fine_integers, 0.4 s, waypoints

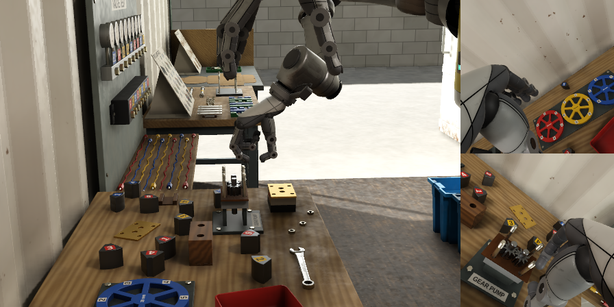R 502 -259 985, 0 0 -100, 100 1 0, 10, tips 17 32 122, 18 69 124, 7 47 81, -11 43 72. L 499 342 1266, 0 0 -100, -100 0 0, 104, tips 9 10 133, 25 -112 135, 6 -113 135, -11 -113 131. Base. Camera 571 1071 1349, -1 -97 -25, -100 2 -2
50166,-25877,98521,-22118,-22297,-9,989,1663,3215,12233,1821,6942,12367,689,4706,8059,-1079,4346,7183,49894,34197,126567,22228,-22193,-32,10370,877,991,13309,2490,-11246,13485,649,-11256,13531,-1137,-11315,13132,0,0,0

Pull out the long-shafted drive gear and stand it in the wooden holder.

54877,-21201,96788,-22122,-22309,-27,957,1625,3190,12250,1822,6979,12336,686,4709,8073,-1077,4346,7194,49991,34291,126504,22229,-22193,-32,10370,877,991,13309,2492,-11246,13485,649,-11256,13531,-1138,-11315,13132,-1,9,0
